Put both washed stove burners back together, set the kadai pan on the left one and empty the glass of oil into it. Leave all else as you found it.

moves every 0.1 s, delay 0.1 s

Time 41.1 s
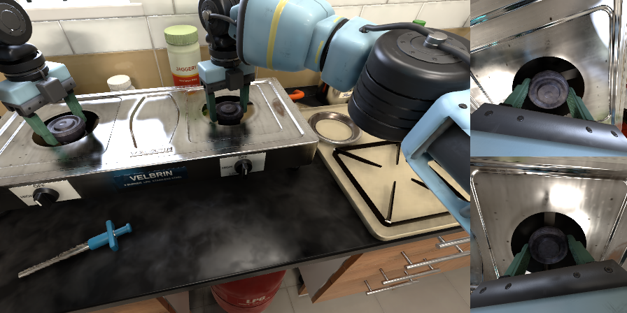C545 R492577362500600500589500545070e543529305 L404578345500600500532500595070e393527268 E488545

L498502497
L499502496
L501502495
L503503497
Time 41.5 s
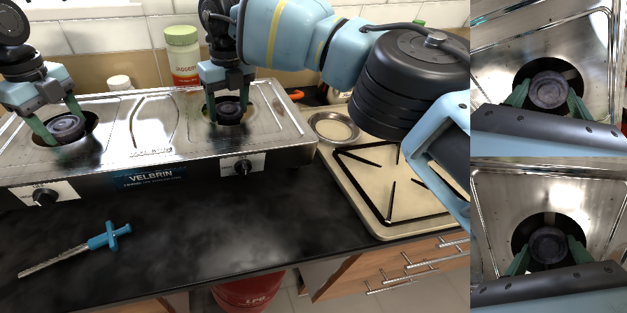C545 R492577362500600500589500545070e543529305 L404578344500600501532499595070e392527267 E488545

L502503500
L499503502
L497503503
L498505501
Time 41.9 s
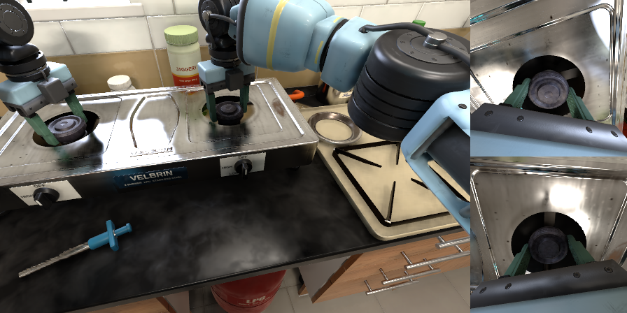C545 R492577362500600500589500545070e543529305 L404578345500600500532500595070e393527268 E488545

L499506498
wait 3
L500503499
L500501499
L499501501
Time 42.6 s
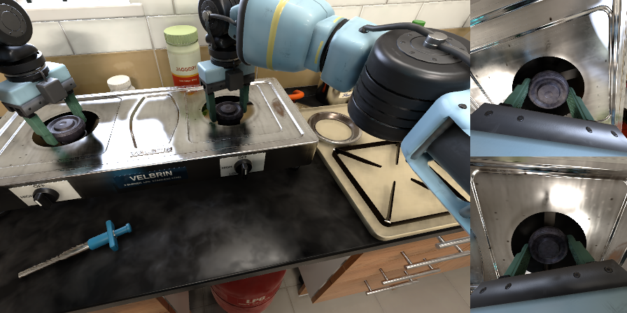C545 R492577362500600500589500545070e543529305 L404578345500600501532500595070e392527268 E488545

L498501503
L497502500
L497502496
L500502494
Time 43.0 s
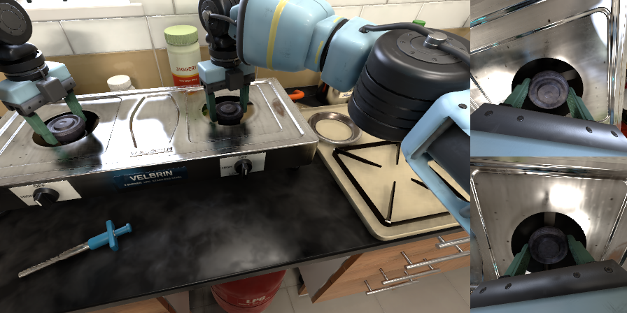C545 R492577362500600500589500545070e543529305 L404578345500600500532500595070e393527268 E488545

L503503493
L504503496
L502503501
L499501504
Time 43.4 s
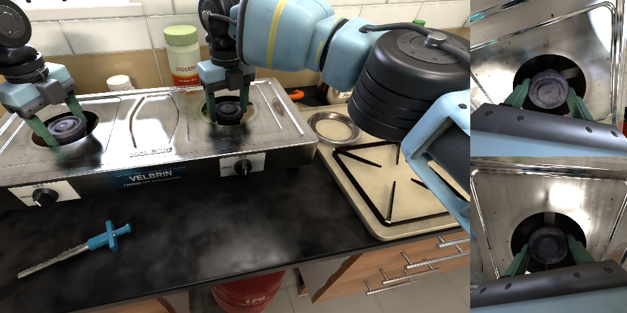C545 R492577362500600500589500545070e543529305 L405579344500600501532499595070e391527267 E488545

L496500504
L497501501
L497502498
L497503498
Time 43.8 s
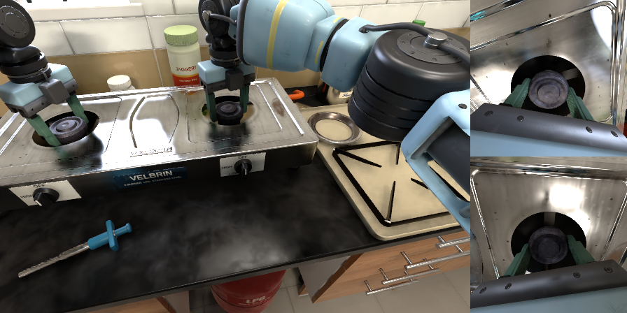C545 R492577362500600500589500545070e543529305 L405579345501600500532500595070e393528268 E488545

hold
L498500499
L498500499
hold
hold
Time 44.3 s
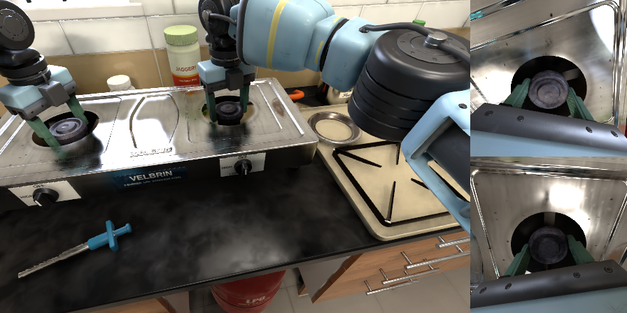C545 R492577362500600500589500545070e543529305 L405580344500600500532499595070e392528267 E488545

R499502500 L499503500
R500504500500500500518 L501506500500500500518
R500504501 L501505500
hold
hold
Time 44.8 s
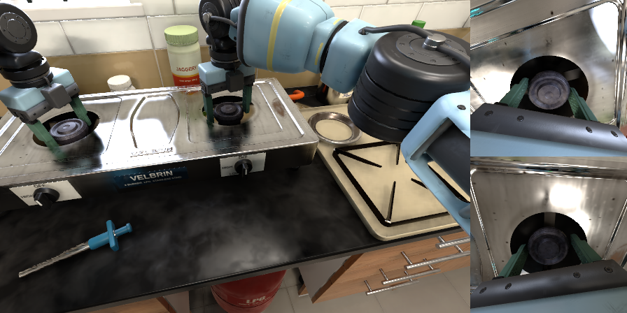C545 R492578362500600500589500545088e543529305 L405581344500600500532500595085e392529268 E488545

R500497499 L500497500
R500483499 L500483500e504488500
R502470499500501500482 L501469500500500500482
R512470492500506500500 L507464499500503500500
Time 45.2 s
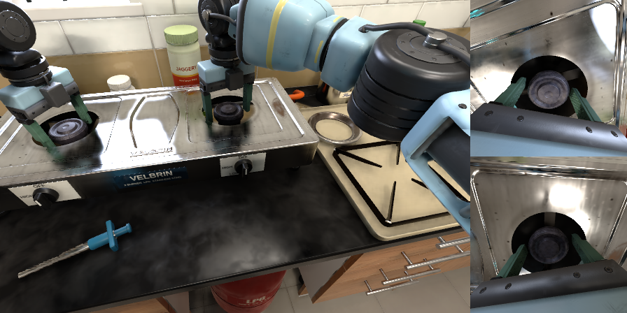C545 R492574362500600500589500545088e543528304 L405578344500600500532500595088e393527267 E488545

R523478485500511500500 L515467498500507500500
R532488480500515500500 L526480498500512501500
R535493477500518500500e555490499 L534492498500517501500
R535496476500518500500 L537498498500518500500
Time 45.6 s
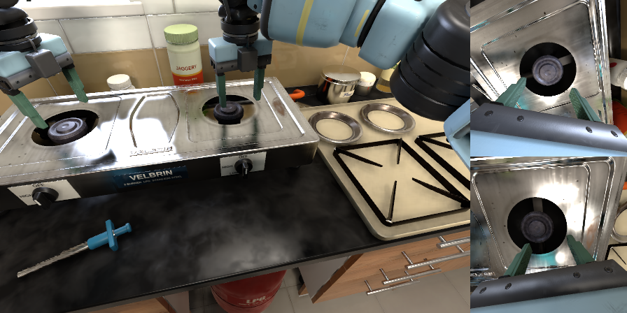C545 R501564356500600501595499531070e557522305 L411565344500600501542499591079e396520268 E488545

R535496476500518500500 L537498498500518500500
R536495475499518500500 L537498498500518500500
R534495477499517501500 L537498498500518500500e515495507
R520498486499511500500 L537498498499518500500
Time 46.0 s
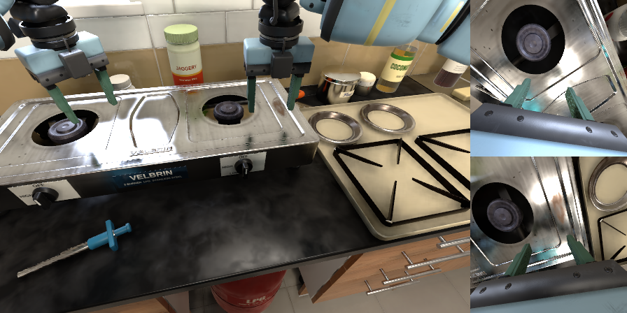C545 R516562345500600501600500504070e579519302 L428564343500600501565500576070e401520270 E488545

R507500496 L537498498500518500500
R500501500 L536499499500518500500
R499500500500500500500 L536498499500518500500
L537498498500518500500
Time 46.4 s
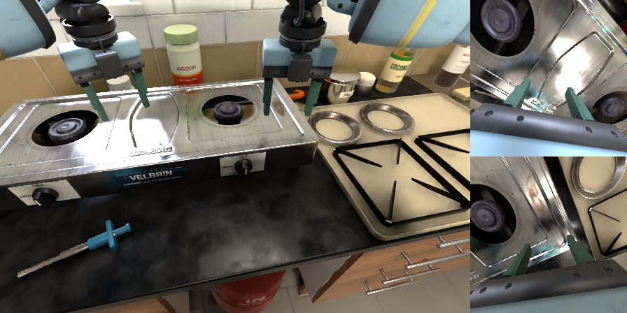C545 R522562342500600500600500494070e586519300 L444563342500600500584500555070e409519274 E488545

R500500500 L537498497500518500500e522497506
L537498498500518500500e524496505
L534497499500517500500
L521498499500510500500
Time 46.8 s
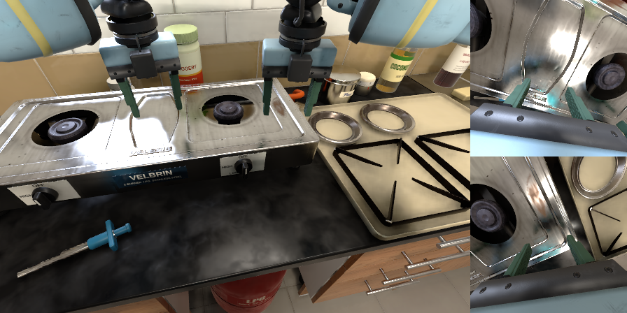C545 R522562341500600500600500494070e585519300 L461562341500600500596500529070e419518276 E488545

L507500499500503500500
hold
hold
hold
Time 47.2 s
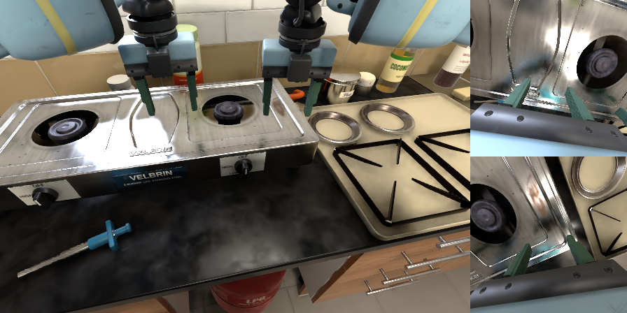C545 R522562342500600500600500494070e585519300 L466562340500600500598500520070e423518277 E488545

hold
R501500500
hold
hold
hold
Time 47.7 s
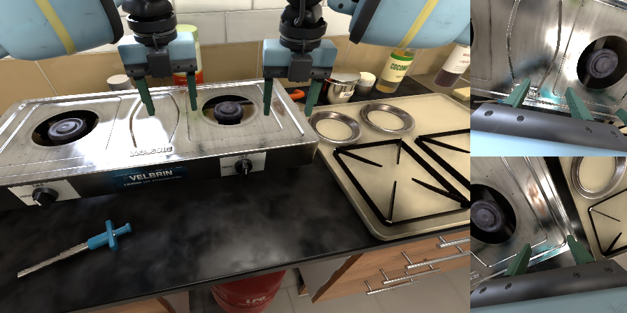C545 R522562342500600500600500494070e586519300 L466562340500600500598500520070e422518277 E488545

hold
B500498500
B500494500
R501500500 B500490500
B501487500
B501484499
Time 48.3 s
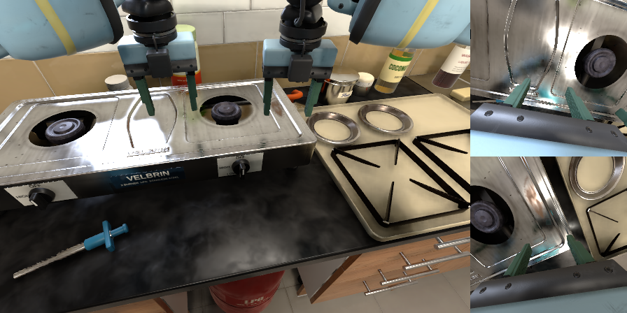C545 R522562341500600500600500494070e586519300 L466562340500600500598500520070e423518277 E488545

B501482499
B501479500
L500500500 B501476500
B501474499
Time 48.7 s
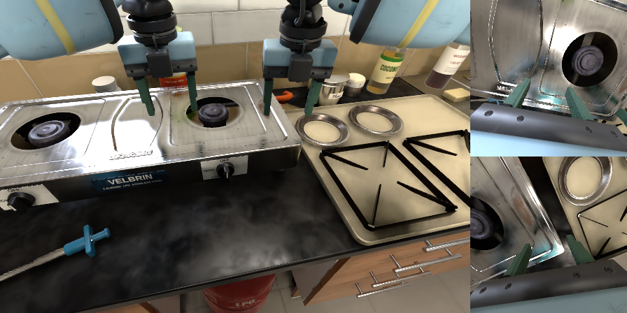C545 R522562341500600500600500494070e586519300 L466562340500600500598500520070e423518277 E488545

B501472499
B501469500
B501467500
B501466499
